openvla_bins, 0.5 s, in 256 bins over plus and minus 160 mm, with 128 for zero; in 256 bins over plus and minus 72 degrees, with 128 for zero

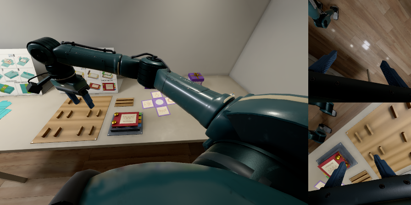R -301 3 438, 1 72 70, -95 -22 23, 70. L -553 362 -36, 0 72 70, -84 38 -39, 110. Base. Head -33 44. Camera 472, 0 -72 -70

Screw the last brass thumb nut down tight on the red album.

done
